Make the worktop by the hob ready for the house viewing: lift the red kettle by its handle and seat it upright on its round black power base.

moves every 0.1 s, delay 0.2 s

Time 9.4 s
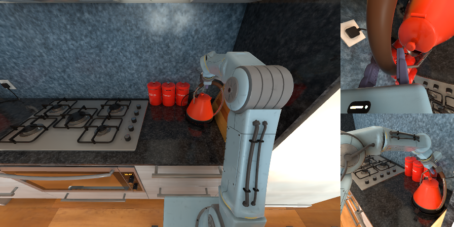C540 R553586416521585548481552417038e541532310

R498497494
R496492489
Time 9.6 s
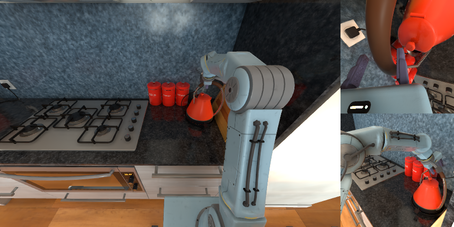C540 R553586416521585548481552417066e542532310

R494484484
R493478480
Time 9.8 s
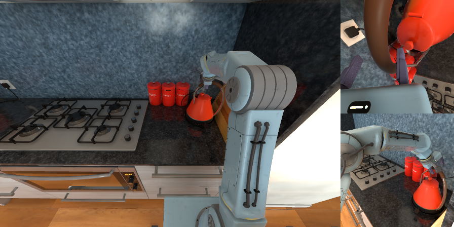C540 R553586415521585548481552416071e542531309

R493474472
R494472465
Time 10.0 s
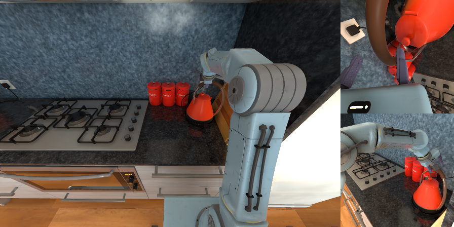C540 R551581410521585548481552417071e541530305

R495475460
R497479459
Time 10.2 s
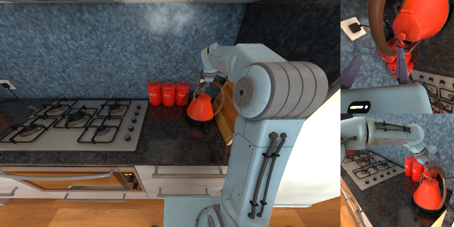C540 R550577406521585548481552417071e541527299

R498485466
R499490476
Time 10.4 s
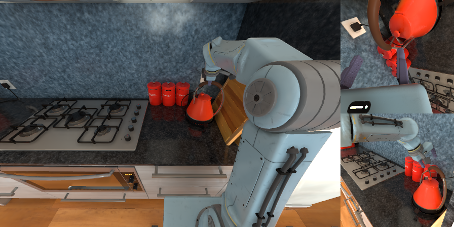C540 R549570395521585548481552417071e541524290

R499495488
hold
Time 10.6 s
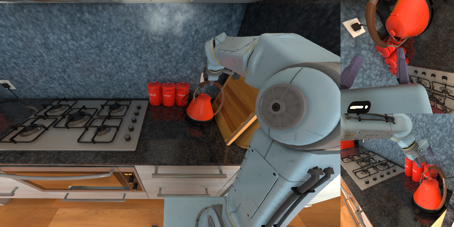C540 R548567388521585548481552417071e541522282

hold
hold
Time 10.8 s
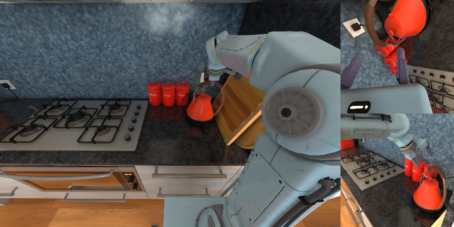C540 R548566386521585548481552417071e541522279

hold
hold
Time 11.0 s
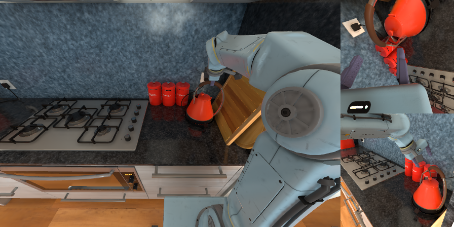C540 R548566386521585548481552416071e541522279

hold
R501500501
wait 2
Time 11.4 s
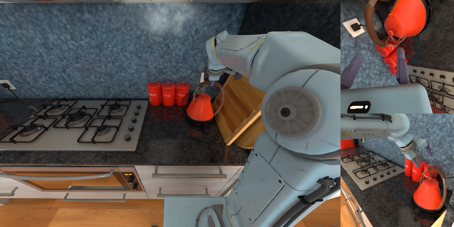C540 R548566386521585548481552416071e541522279

hold
hold
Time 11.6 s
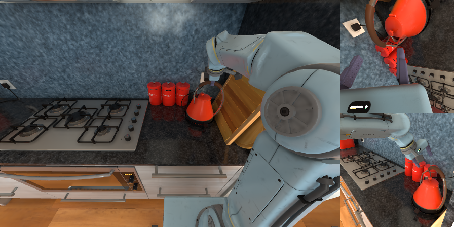C540 R548566386521585548481552416071e541522279

hold
hold
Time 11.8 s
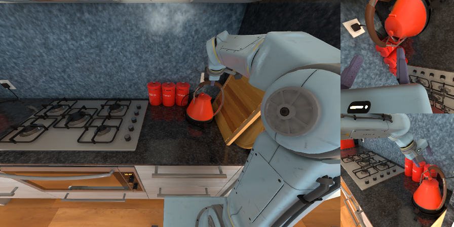C540 R548566386521585548481552416071e541522280

hold
hold
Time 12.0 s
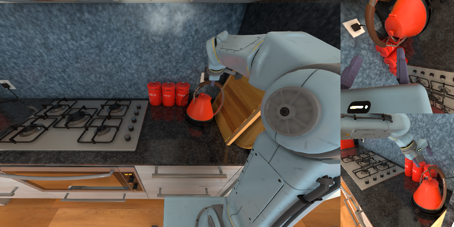C540 R548566386521585548481552416071e541522280

hold
hold
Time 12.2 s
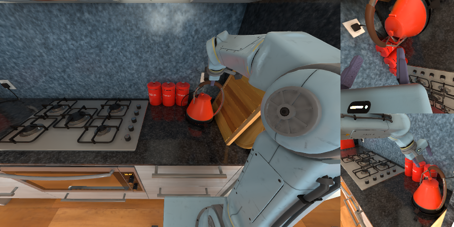C540 R548566386521585548481552416071e541522280

done
